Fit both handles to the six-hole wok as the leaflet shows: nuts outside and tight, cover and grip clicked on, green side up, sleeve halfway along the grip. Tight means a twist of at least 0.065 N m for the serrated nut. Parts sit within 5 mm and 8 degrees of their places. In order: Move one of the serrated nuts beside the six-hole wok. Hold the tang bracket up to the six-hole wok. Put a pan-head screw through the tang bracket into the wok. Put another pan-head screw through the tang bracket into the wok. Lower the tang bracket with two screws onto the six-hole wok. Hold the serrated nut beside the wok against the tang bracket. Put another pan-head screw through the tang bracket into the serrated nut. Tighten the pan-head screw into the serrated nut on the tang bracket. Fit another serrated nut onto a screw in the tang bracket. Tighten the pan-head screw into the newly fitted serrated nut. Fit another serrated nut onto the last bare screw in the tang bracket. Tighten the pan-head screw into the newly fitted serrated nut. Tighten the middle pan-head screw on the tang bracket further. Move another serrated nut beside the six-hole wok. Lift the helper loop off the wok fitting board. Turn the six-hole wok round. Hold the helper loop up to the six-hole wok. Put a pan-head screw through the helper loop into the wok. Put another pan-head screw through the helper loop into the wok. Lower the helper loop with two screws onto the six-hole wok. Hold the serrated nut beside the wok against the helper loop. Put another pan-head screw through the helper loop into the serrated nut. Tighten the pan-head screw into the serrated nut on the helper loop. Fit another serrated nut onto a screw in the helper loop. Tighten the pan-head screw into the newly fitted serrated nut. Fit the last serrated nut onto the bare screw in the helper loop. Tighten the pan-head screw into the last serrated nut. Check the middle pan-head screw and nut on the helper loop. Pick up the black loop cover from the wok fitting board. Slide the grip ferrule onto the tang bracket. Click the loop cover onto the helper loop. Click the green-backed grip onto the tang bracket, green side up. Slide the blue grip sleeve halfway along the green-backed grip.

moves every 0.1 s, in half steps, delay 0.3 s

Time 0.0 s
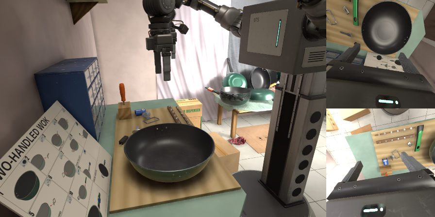C521 R506535538500600500525500403110e535452591 L497535416500600500525500403110e557455396

hold
B500500502
B500500508
B500500516
B500500524
R500500496 L502500495 B500500532
B500500539
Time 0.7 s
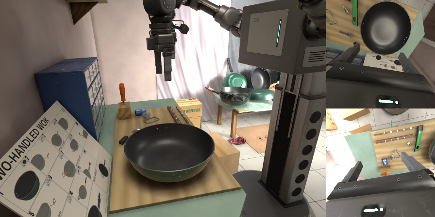C521 R506535537500600500526500403110e534452590 L498535415500600500526500403110e557455396

B500500546
R501498497 B500500552
B500500558
B500500564
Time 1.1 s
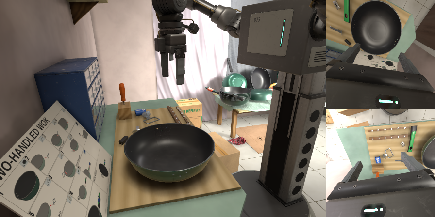C521 R502535522500600500536500407110e525453580 L506535400500600500536500407110e566455389

L502500499 B500500571
L503500497 B500500574
B500500576
B500500580
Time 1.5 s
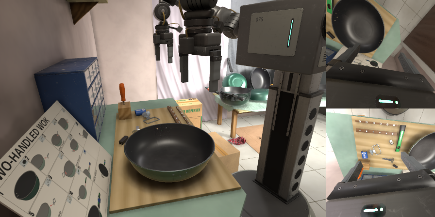C521 R498535501500600500550500413110e511452559 L521535381500600500550500413110e584455378

B500500583
R502500499 B500500584
B500500584
B500500586
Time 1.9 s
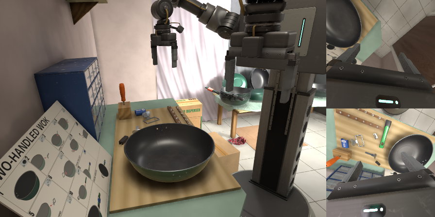C521 R499535464500600500570500429110e498452529 L553535355500600500570500429110e610455368

B500500586
B500500584
B500500581
B500500579
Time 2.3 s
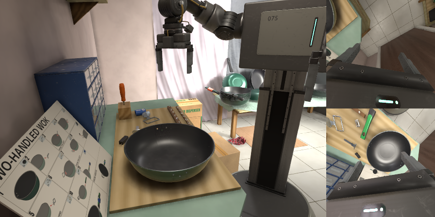C521 R508535434500600500584500446110e493452493 L584535339500600500584500446110e641455365

B500500575
B500500570
B500500565
B500500559
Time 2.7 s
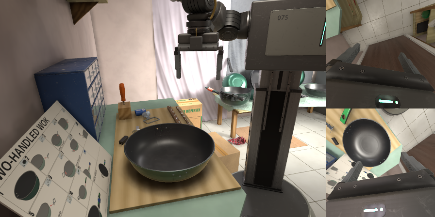C521 R527535401500600500595500470110e496452457 L626535330500600500596500470110e670455369

B500500555
L498500501 B500500548
R498500501 L498500501 B500500541
B500500533
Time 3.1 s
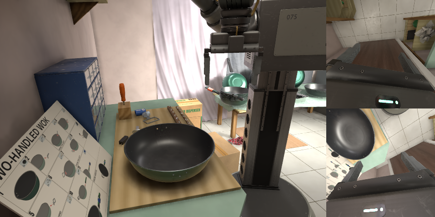C521 R545535382500600500599500489110e505452430 L656535330500600500599500489110e693455378

R496500502 B500500525
L496498502 B500500517
R496500502 L496498500 B500500510
B503500504
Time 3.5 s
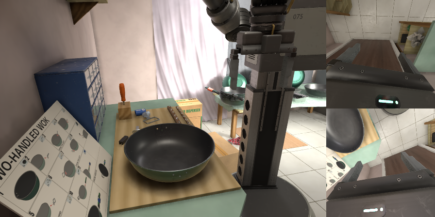C521 R558535372500600500600500500110e513452414 L674535333500600500600500500110e706455385

B515500500
R500500500 B531500499
B543500499
B547500500
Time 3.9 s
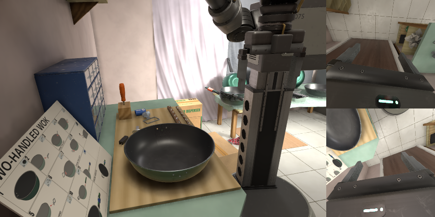C521 R561535370500600500600500503110e515453409 L677534334500600500600500503110e709455387

L501506493 B544500500
B532500500
B515500499
B503500496
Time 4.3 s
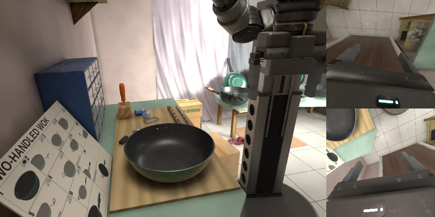C521 R561536351500600500600500503110e516453393 L678535315500600500600500503110e710455371

B499500491
B499500482
B500500474
R497508488 L496510486 B500500467
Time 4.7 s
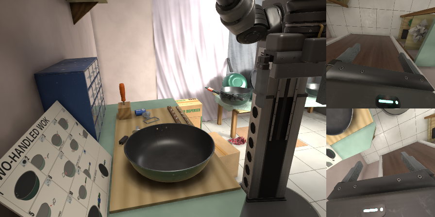C521 R561536344500600501600500503110e515452385 L677536308500600501600500503110e710455363

B501500460
R497498503 L497498503 B500500452
B500500446
L499496507 B499500440
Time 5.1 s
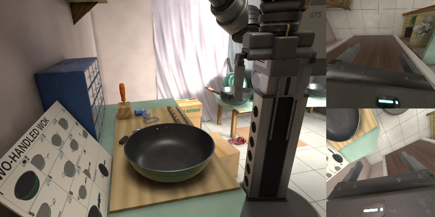C521 R551536352500600500600500494110e510453394 L664536306500600500600500494110e703455358

R498500501 B500500436
B500500430
L497500499 B500500427
R499500503 B500500423
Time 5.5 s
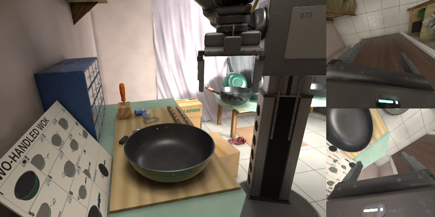C521 R534535369500600500597500478110e501453415 L638535305500600500598500478110e685455350

B500500419
B500500416
B500500414
B500500414
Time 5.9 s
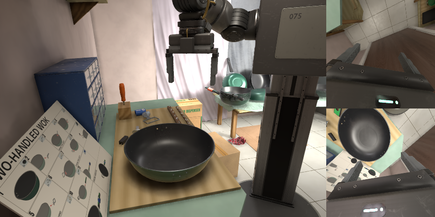C521 R516535394500600500590500457110e494453446 L603535309500600500590500457110e660455342

L500500500 B500500414
B500500414
B500500415
B500500418
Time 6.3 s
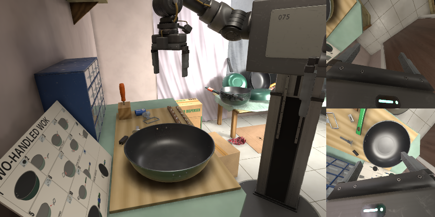C521 R504535423500600500579500438110e494453482 L570535321500600500579500438110e629455341

B500500420
B500500425
B500500428
B500500433
